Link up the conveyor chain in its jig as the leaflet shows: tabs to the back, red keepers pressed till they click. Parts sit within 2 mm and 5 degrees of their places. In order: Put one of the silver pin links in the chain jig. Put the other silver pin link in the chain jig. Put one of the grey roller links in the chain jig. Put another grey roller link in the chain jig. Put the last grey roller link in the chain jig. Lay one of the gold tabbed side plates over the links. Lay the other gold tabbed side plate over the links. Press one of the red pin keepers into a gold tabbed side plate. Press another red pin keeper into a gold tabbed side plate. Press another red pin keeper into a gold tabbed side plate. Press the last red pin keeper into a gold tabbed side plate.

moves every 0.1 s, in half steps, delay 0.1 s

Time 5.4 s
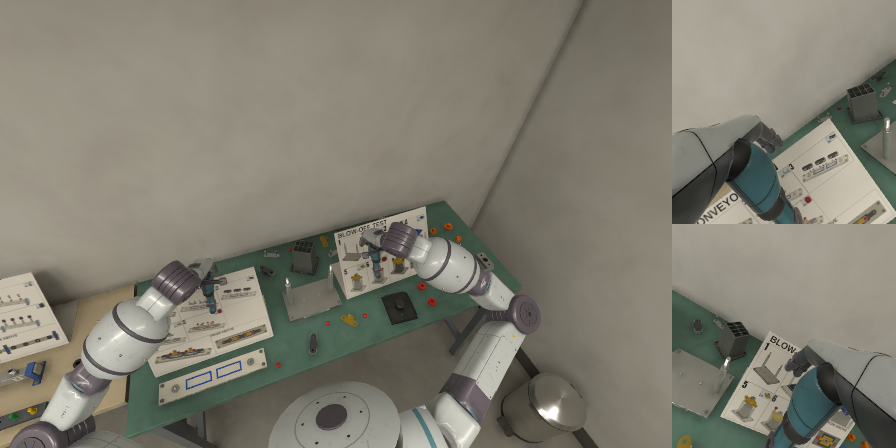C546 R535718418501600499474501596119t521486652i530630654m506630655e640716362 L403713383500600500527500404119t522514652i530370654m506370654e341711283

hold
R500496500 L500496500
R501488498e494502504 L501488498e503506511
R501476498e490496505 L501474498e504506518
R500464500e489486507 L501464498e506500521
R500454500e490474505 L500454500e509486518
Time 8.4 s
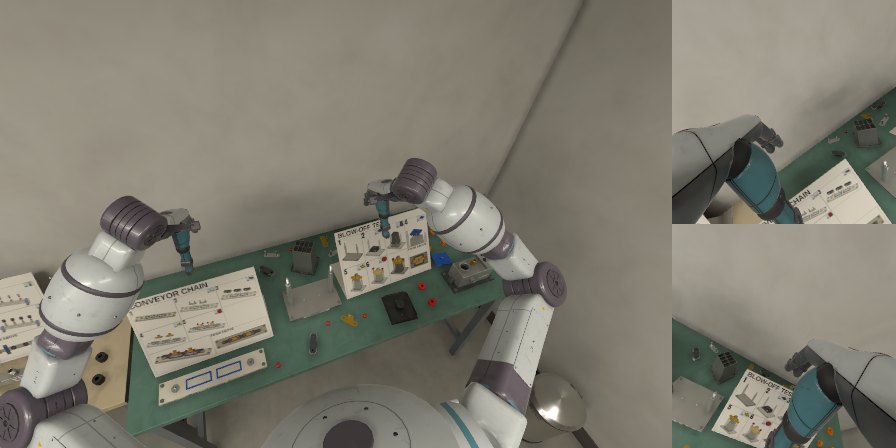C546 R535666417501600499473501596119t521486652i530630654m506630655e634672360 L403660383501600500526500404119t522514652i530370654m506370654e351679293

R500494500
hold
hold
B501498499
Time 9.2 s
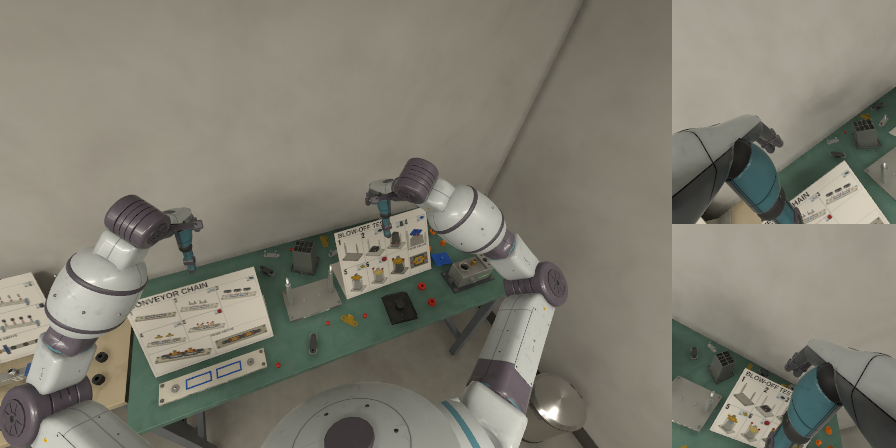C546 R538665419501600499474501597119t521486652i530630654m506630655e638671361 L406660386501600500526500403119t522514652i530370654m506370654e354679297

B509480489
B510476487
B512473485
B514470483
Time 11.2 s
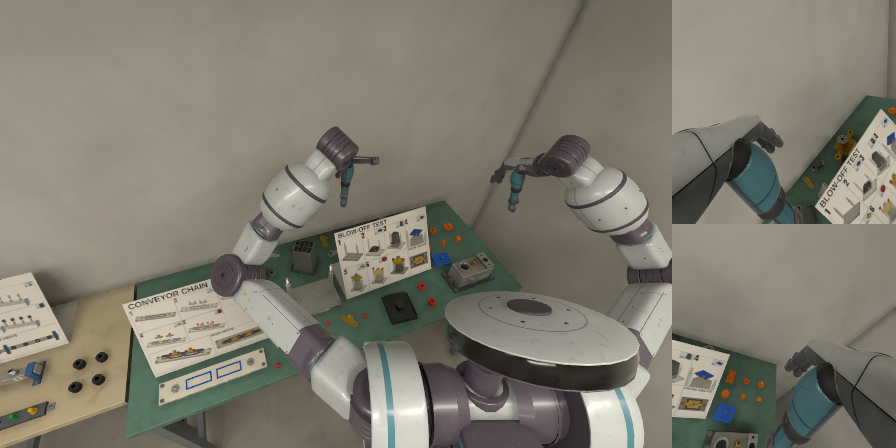C546 R648665446500600499500501600119t521486652i530630654m506630655e727671364 L511660449500600500500500400119t522514652i530370654m506370654e437679375

B512473485
B510476487
B509480489
B508483491
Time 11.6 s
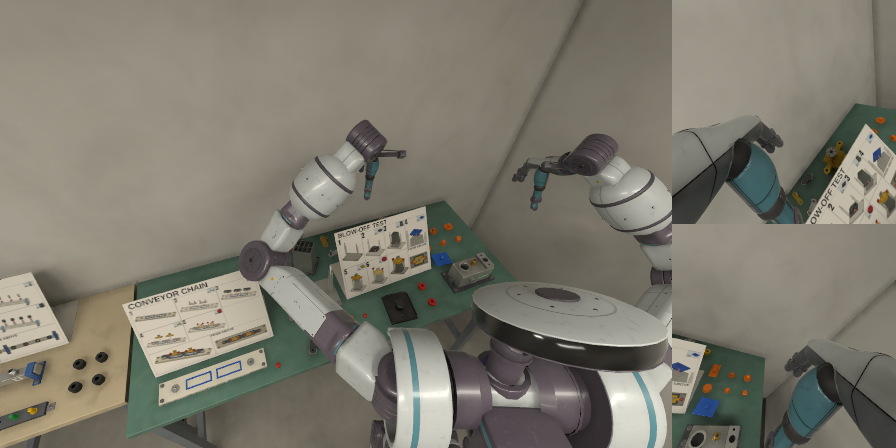C546 R668665448500600499505501600119t521486652i530630654m506630655e745671362 L532660457500600500495500400119t522514652i530370654m506370654e456679388

B506487493
B504491495
B502495497
hold
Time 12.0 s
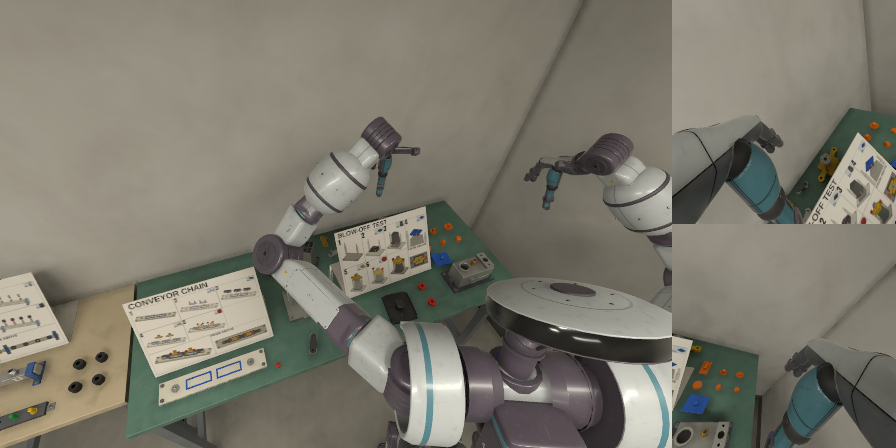C546 R676665448500600499507501600119t521486652i530630654m506630655e750671361 L540660460500600500493500400119t522514652i530370654m506370654e461679391

hold
hold
hold
hold
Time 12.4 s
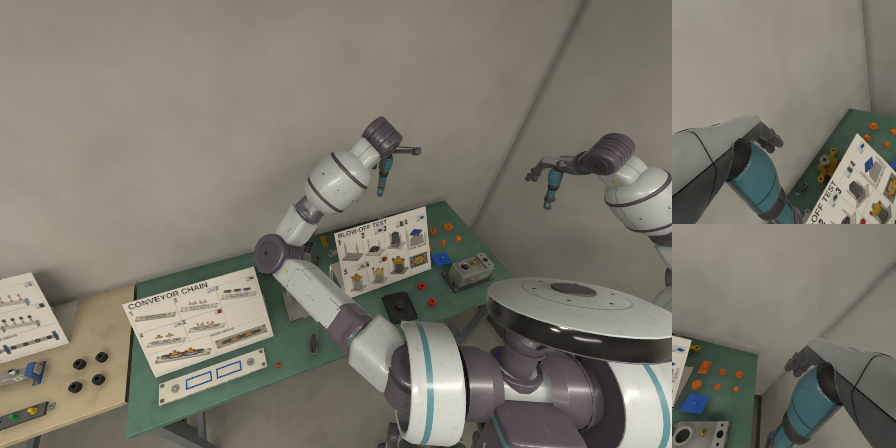C546 R676665448500600499507501600119t521486652i530630654m506630655e750671361 L540660459500600500493500400119t522514652i530370654m506370654e461679392

hold
E507501
E529503
E561507
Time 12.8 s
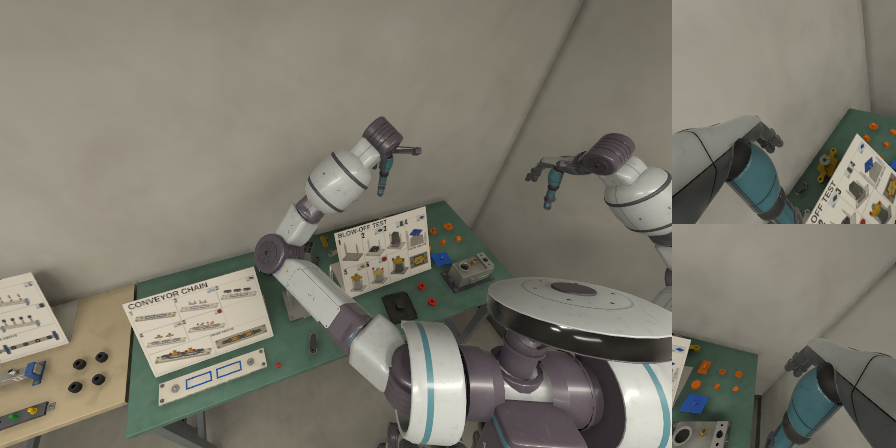C546 R676665448500600499507501600119t521486652i530630654m506630655e750671361 L541660460500600500493500400119t522514652i530370654m506370654e461679392

E597511
E626514
E645516
E650517
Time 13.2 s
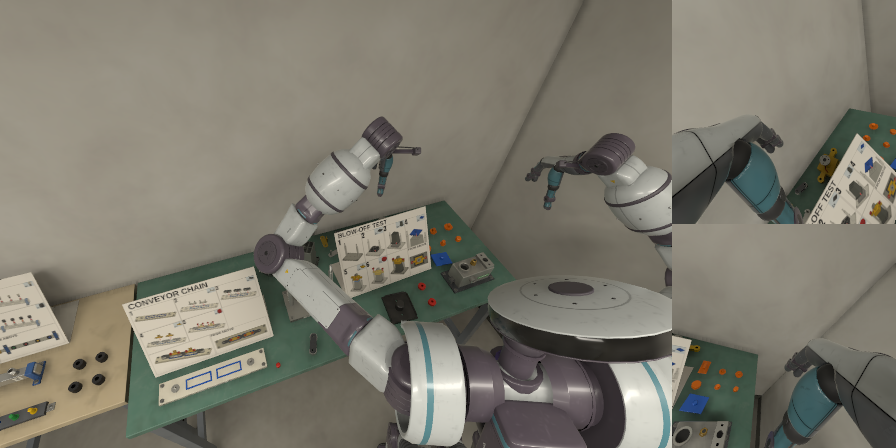C546 R676665448500600499507501600119t521486652i530630654m506630655e750671361 L540660460500600500493500400119t522514652i530370654m506370654e461679392

E641516
E618513
E584509
hold
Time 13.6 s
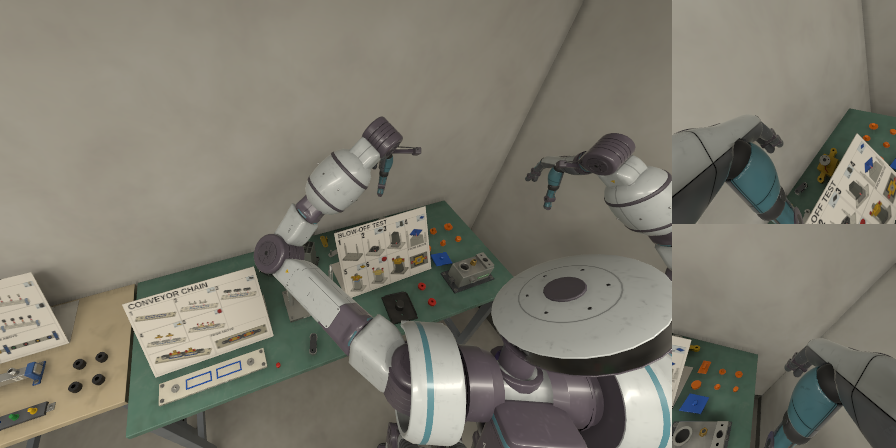C546 R676665448500600499507501600119t521486652i530630654m506630655e750671361 L540660460500600500493500400119t522514652i530370654m506370654e461679392

hold
hold
hold
hold
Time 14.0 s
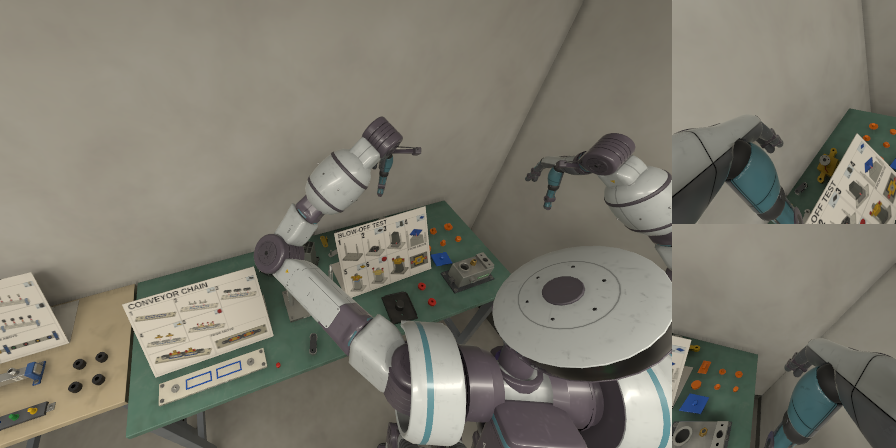C546 R676665448500600499507501600119t521486652i530630654m506630655e750671361 L540660460500600500493500400119t522514652i530370654m506370654e461679392

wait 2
Lm500501500
Li498500500m500515501
Li495500500m500553484
Li493500499m502570455
Li494500499m503556445
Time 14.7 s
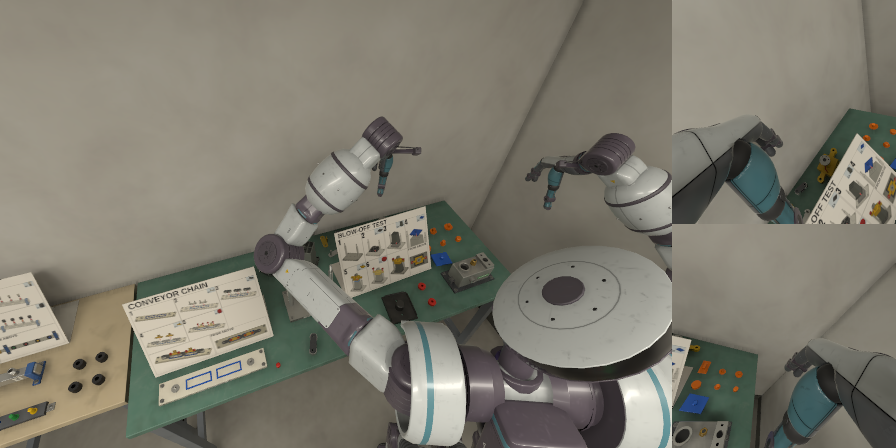C546 R676665448500600499507501600119t521486652i530630654m506630655e750671361 L540660460500600500493500400114t522514652i528371654m506390654e461679392

Lm502525458
Lm501506482
Lm500502492
Lm500500495
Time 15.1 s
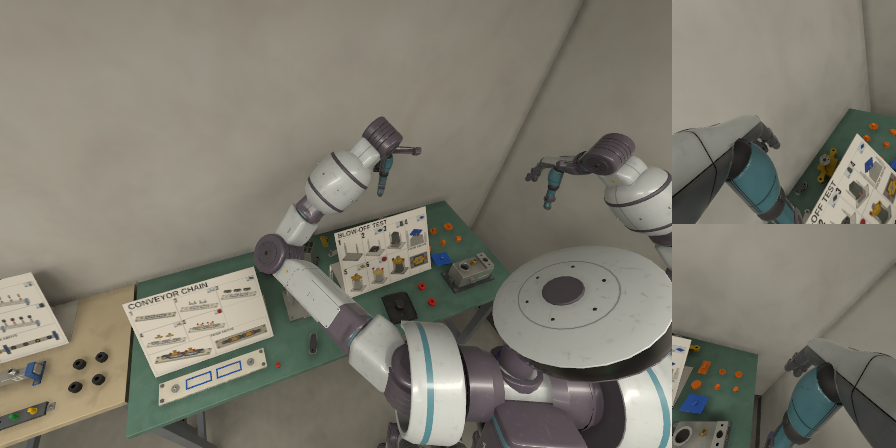C546 R676665448500600499507501600119t521486652i530630654m506630655e750671361 L540660460500600500493500400086t522514652i522371653m508445598e461679392

Lm500500496
hold
Le487482489
Le476462477
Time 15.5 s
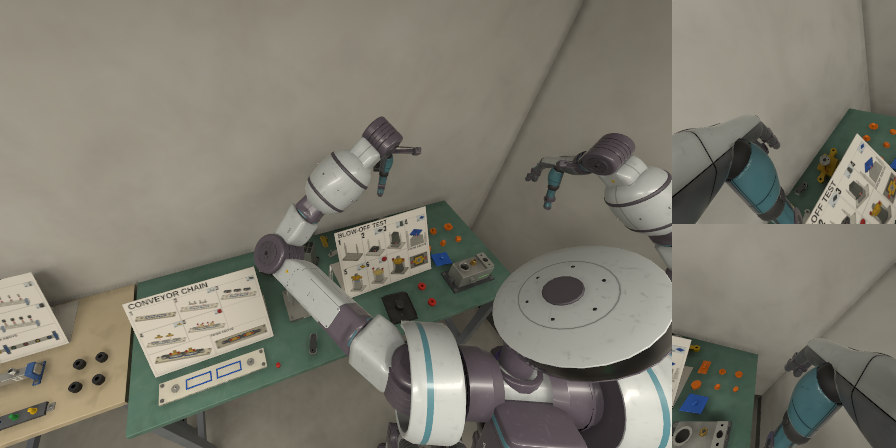C546 R676665448500600499507501600119t521486652i530630654m506630655e750671361 L540660460500600500493500400086t522514652i522371653m508446593e461679392

Le469452469
Le475452473
Le474456471
Le477454472
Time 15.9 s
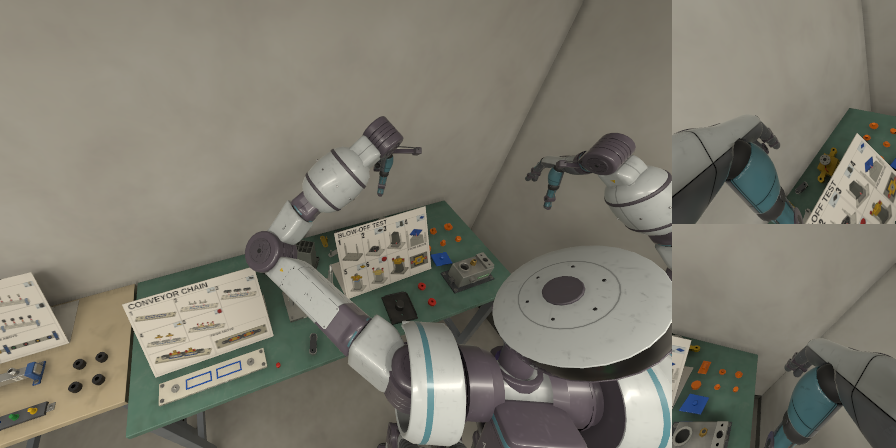C546 R676665448500600499507501600119t521486652i530630654m506630655e750671361 L540660460500600500493500400086t522514652i522371653m508446593e457671387

Le480456472
Le483456473
Le485456474
Le484458472
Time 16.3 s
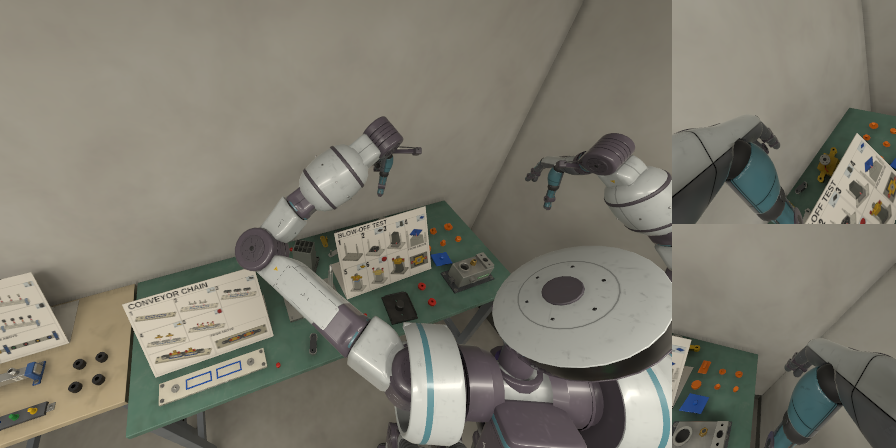C546 R676665448500600499507501600119t521486652i530630654m506630655e750671361 L540660460500600500493500400086t522514652i522371653m508446593e453661382

Le489460476
Le488458475
Le490458478
Re500498500 Le493458476
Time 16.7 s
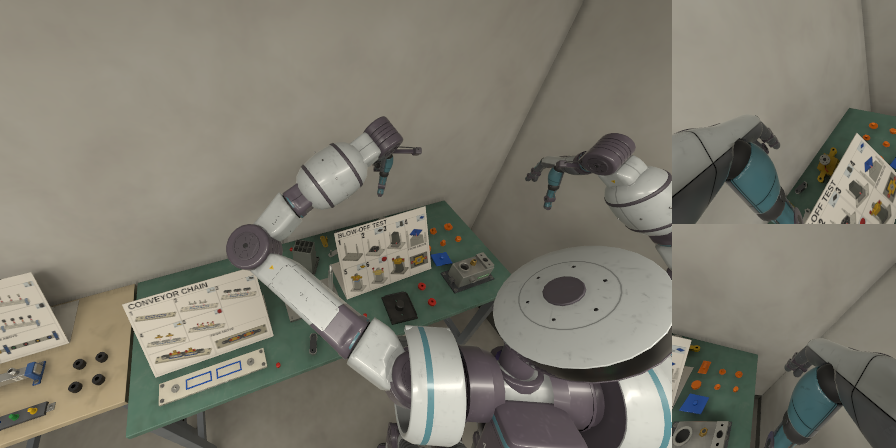C546 R676665448500600499507501600119t521486652i530630654m506630655e750672361 L540660460500600500493500400086t522514652i522371653m508446593e450651376

Le493460476
L501502497500500500500e496458477
Le496460477
L500500500e497464479
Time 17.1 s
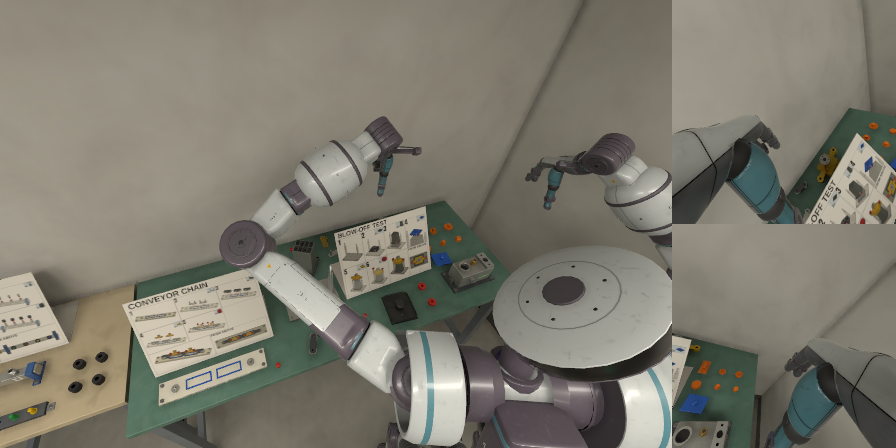C546 R676665448500600499507501600119t521486652i530630654m506630655e750671361 L540660460500600500493500400086t522514652i522371653m508446593e449645372

hold
hold
hold
hold
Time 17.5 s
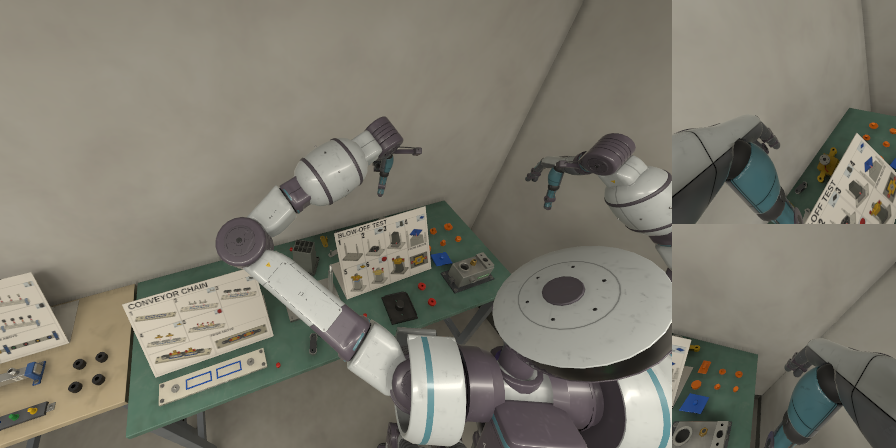C546 R676665448500600499507501600119t521486652i530630654m506630655e750671361 L540660460500600500493500400086t522514652i522371653m508446593e449640369

hold
L491516505500506500500t500498501i499509502
L479534512500512500500t500495501i500513502
L466560521500520500500t500492502i500515502
L460574527499526498500t500489501i500512500
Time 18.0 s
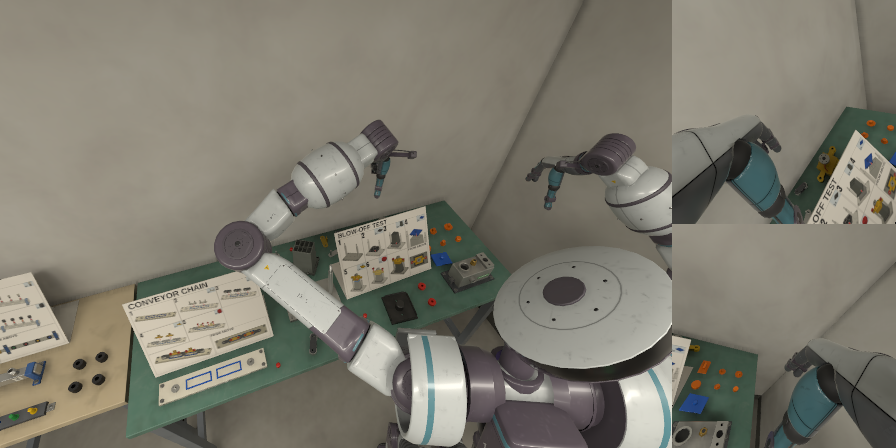C546 R677665448500600499507501600119t521486652i530630654m506630655e750671361 L538664461500600500488500401078t522511652i522381654m508446593e447642369

L458588531499528498500t500488501i500511500e474548478
L458594531499530498500i500505500e473548476
L458598531502532499500i500505500e479546480
L458600531502530499500t500499498i500504500e479548480
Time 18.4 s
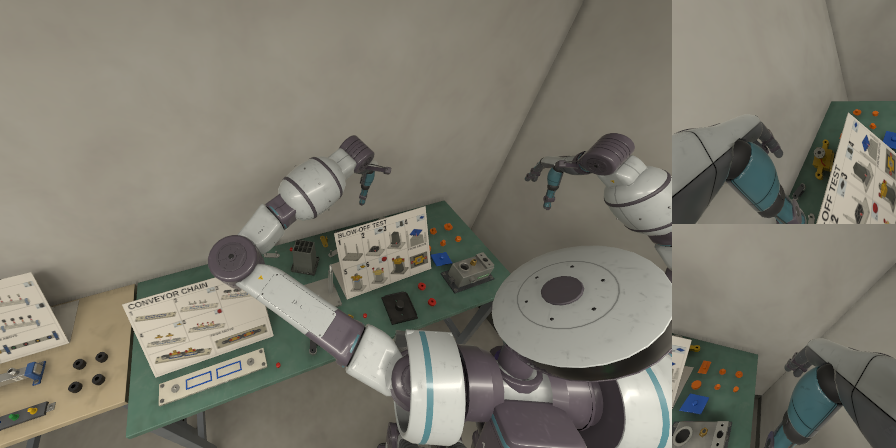C546 R676665448500600499507501600119t521486652i530630654m506630655e750671361 L528684468500600499465499406058t522497654i522392655m508446593e441654364

L459602530501528497500t500496499e485542486
L459602530501528497500t500492499e491538492
L460598527502528499500t500498500i500504500
L461602524502528499500t500490500i501512499m500500497
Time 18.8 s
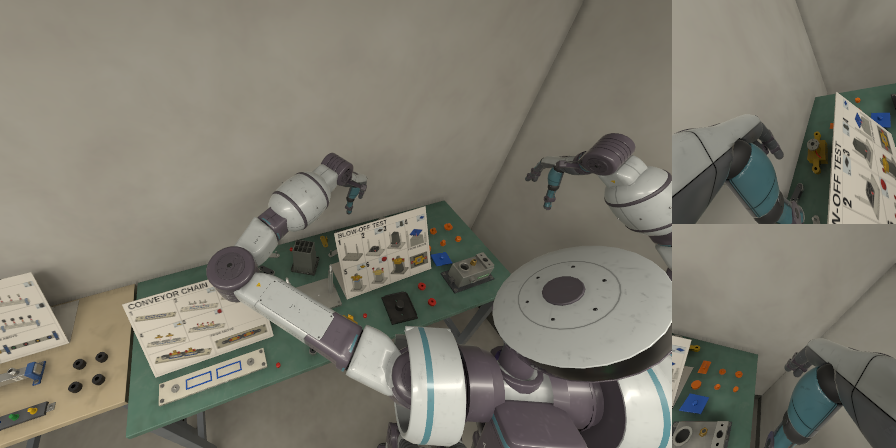C546 R676665448500600500507500600119t521486652i530630654m506630655e750670360 L520705474501600500447500415051t522492653i522397655m508446593e439662362

L461606520500526500500t500499500i500499500m500500499
L462604522500526500500t500497500i500499500
L462602519502524499500i499492501m500500502e500528504
L463604516502524499500m500500501e502528508
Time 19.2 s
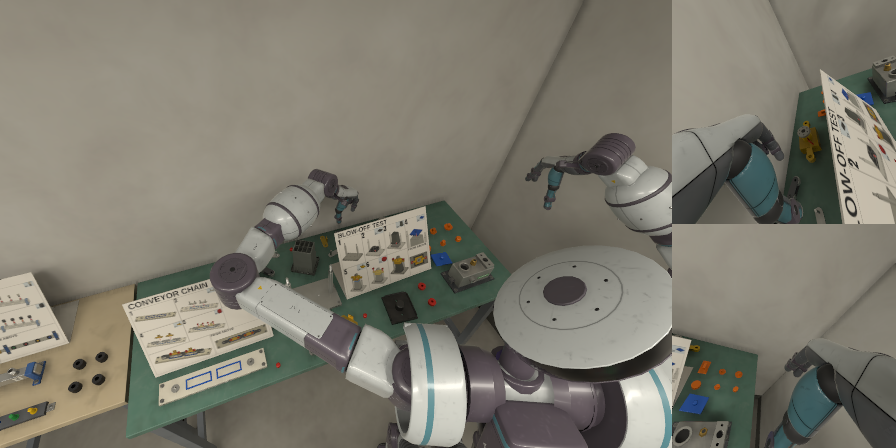C546 R676665448500600499507501600119t521486652i530630654m506630655e750671361 L513726478501600499432500427047t522489653i522398655m508446592e439670362

L463604512500522500500e503530510
L465604511500520500500e506534510
L467608507501518502500e507536512
L473602506503516501500e508534509
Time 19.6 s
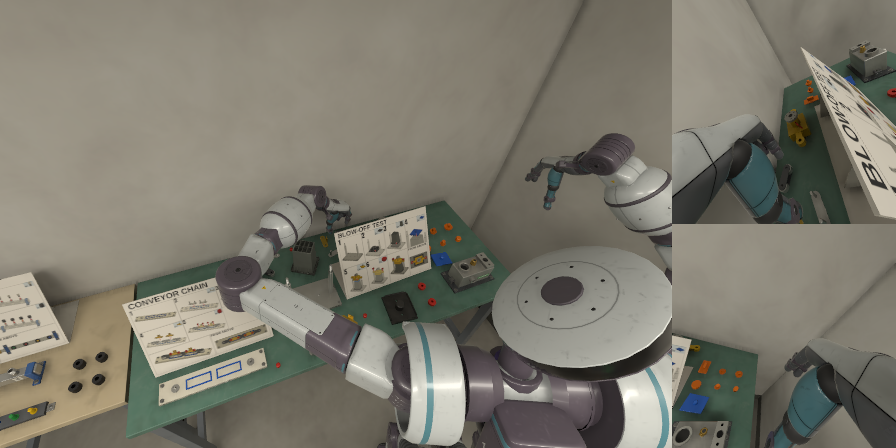C546 R676665448500600499507501600119t521486652i530630654m506630655e750671361 L505747480500600500422500437048t522489653i521395655m508446593e440676364

L479596500500512500500e509532511
L486572503502506499500
L493552499
L499532498501502502500
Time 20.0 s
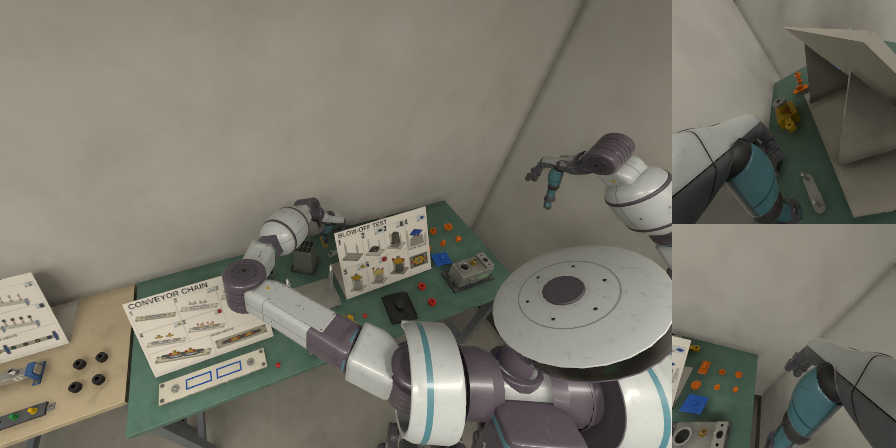C546 R676665448500600499507501600119t521486652i530630654m506630655e750671361 L502762480501600500419500442048t522489653i521395655m508446593e441681366

L500510500
L500504500500500500500
L500500500
hold
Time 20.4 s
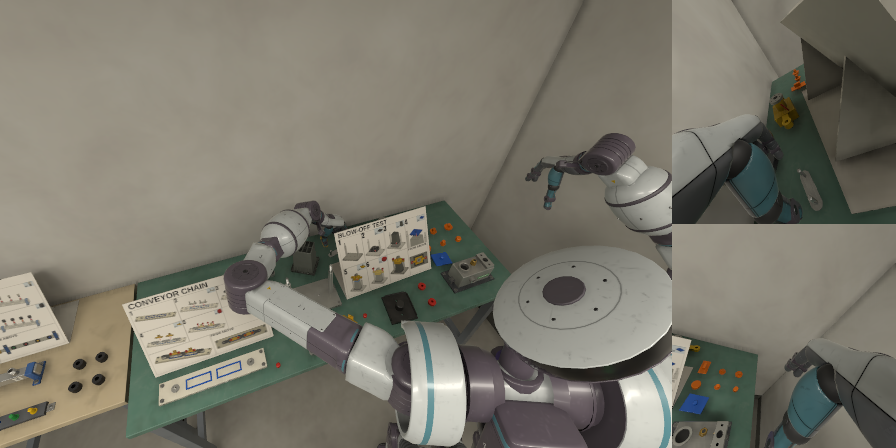C546 R676665448500600499507501600119t521486652i530630654m506630655e750671361 L502765480500600500418500442048t522489653i521395655m508446593e441682367

hold
L503510494
L506522485
L507530480498500501500
L506528483
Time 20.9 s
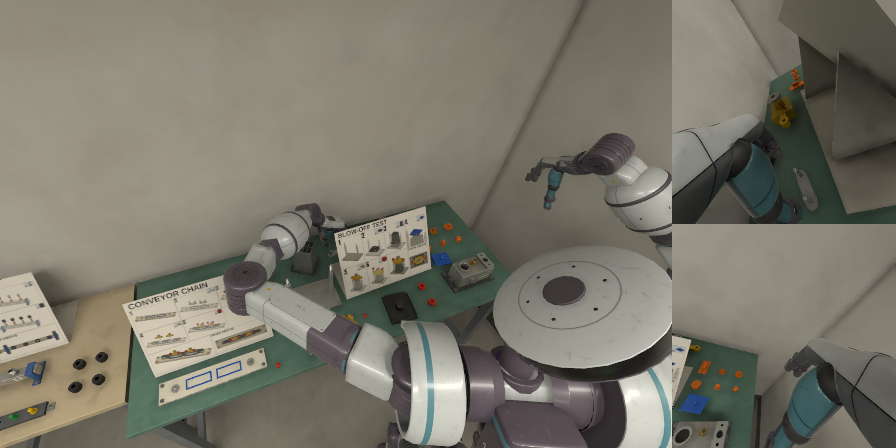C546 R676665448500600499507501600119t521486652i530630654m506630655e750671361 L503767478500600500418500442048t522489653i521395655m508446593e441683366

L506530490
L502536495
L500540500e505508509
L500538500
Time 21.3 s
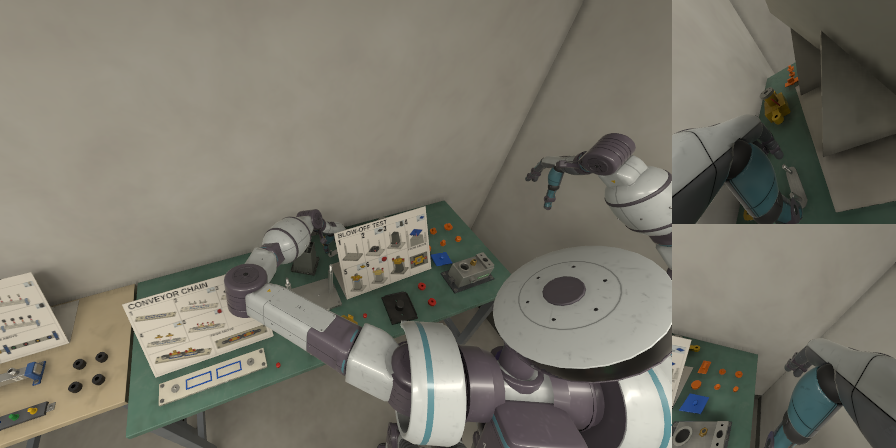C546 R676665448500600499507501600119t521486652i530630654m506630655e750671361 L503775477500600499419500442048t522489653i521395655m508446593e441685366

L500528500
L500516500
hold
hold
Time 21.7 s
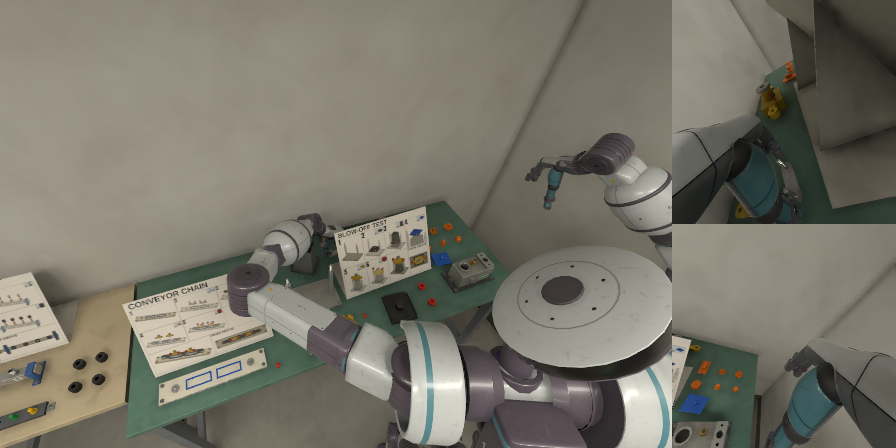C546 R676665448500600499507501600119t521486652i530630654m506630655e750671361 L503779477500600500418500442048t522489653i521395655m508446593e442686367

L500500500
Lt499496500i500501500
Lt499493500i500505500
Lt500490500i500508500
Lt500489500i500510500
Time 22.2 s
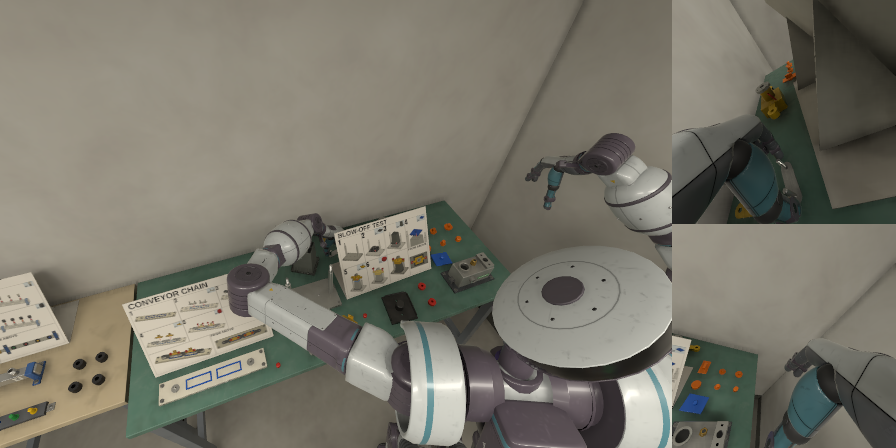C546 R676665448500600499507501600119t521486652i530630654m506630655e750671361 L503779477500600500418500442040t521483653i521400655m508446593e442687367

Lt500500499i500500499
Lt500497499i500504499m500500499
Lt501494499i501507499m500501496
Lt501490499i501510499
Lm500500496
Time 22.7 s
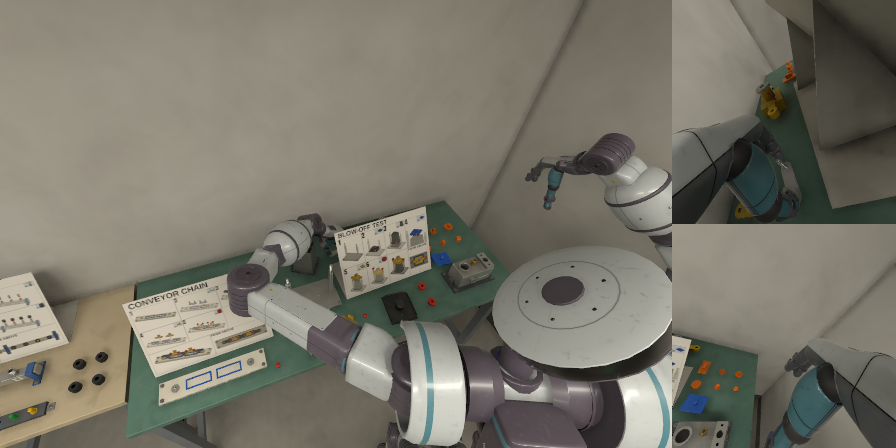C546 R676665448500600499507501600119t521486652i530630654m506630655e750671361 L503779477500600500418500442034t522479653i522404654m508446591e442687367

Lt500490499i501509499m501500496
Lm501500496
Lm500500496
Lm500500496
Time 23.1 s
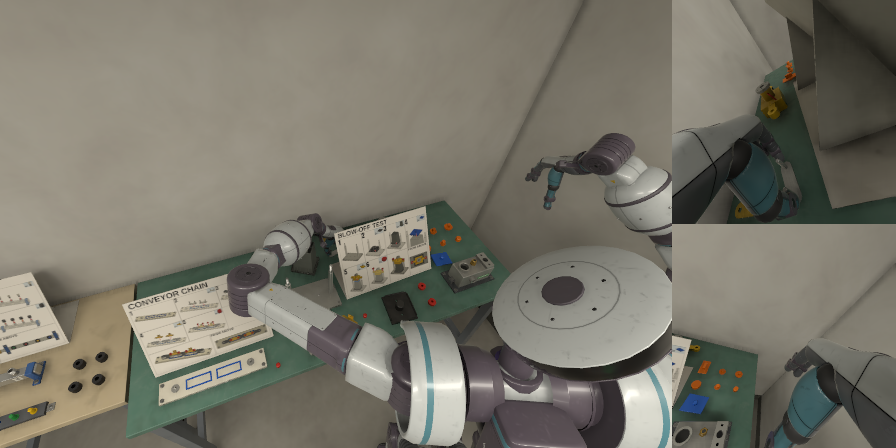C546 R676665448500600499507501600119t521486652i530630654m506630655e750671361 L503779477500600500418500442033t521479653i522404654m509446586e442687367

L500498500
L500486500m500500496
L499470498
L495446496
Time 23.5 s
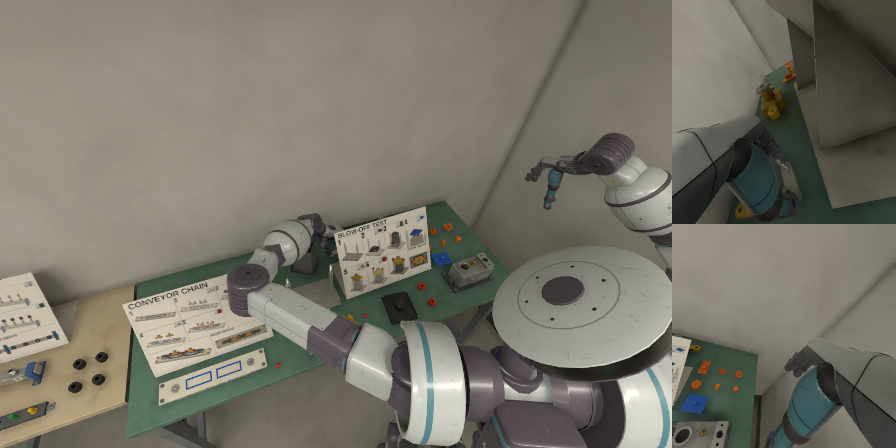C546 R676665448500600499507501600119t521486652i530630654m506630655e750671361 L503778477500600500418499442033t521479653i522404654m509446582e442686367

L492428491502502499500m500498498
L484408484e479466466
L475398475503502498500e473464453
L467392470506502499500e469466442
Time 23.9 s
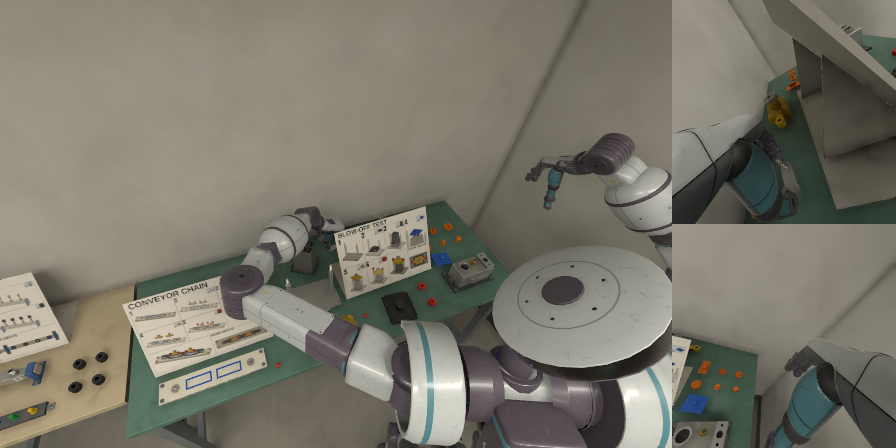C546 R676665448500600499507501600119t521486652i530630654m506630655e750671361 L501762474500600501418501443034t521479653i522404654m509444579e437680359

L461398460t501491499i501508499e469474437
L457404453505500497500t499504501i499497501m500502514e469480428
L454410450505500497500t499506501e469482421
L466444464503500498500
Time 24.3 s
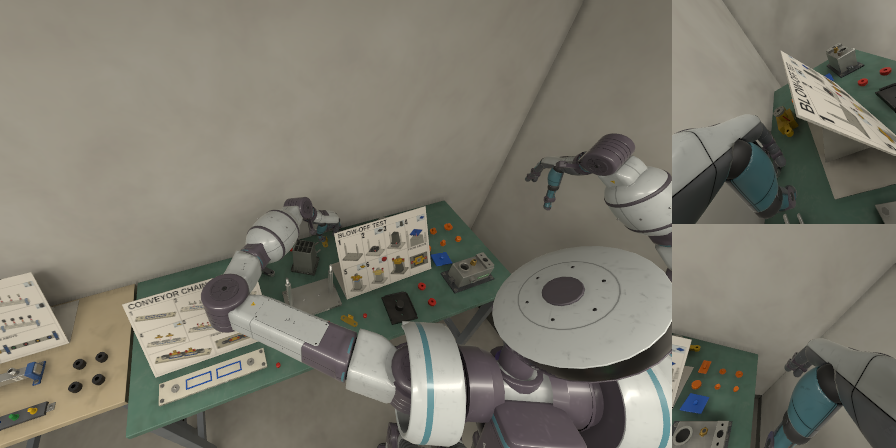C546 R676665448500600499507501600119t521486652i530630654m506630655e750671361 L495744468501600505418504443020t522469652i523413654m509445581e432676349

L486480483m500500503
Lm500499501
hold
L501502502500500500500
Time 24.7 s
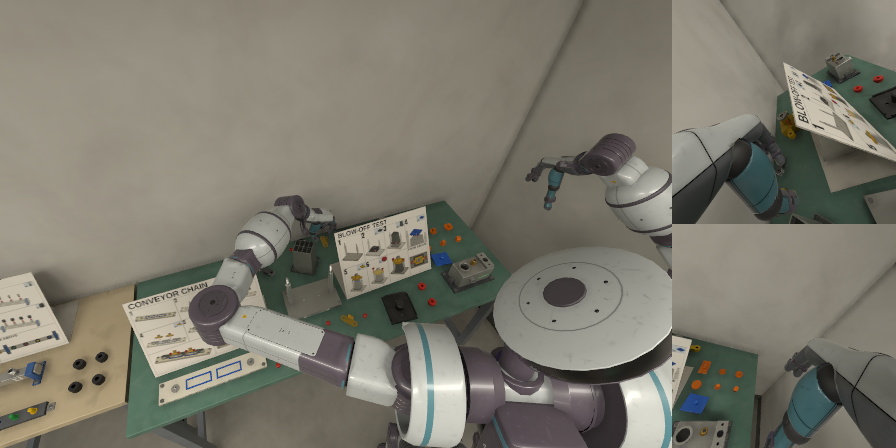C546 R676665448500600499507501600119t521486652i530630654m506630655e750671361 L490737463502600507418505443028t521475653i522409655m509446592e430675342

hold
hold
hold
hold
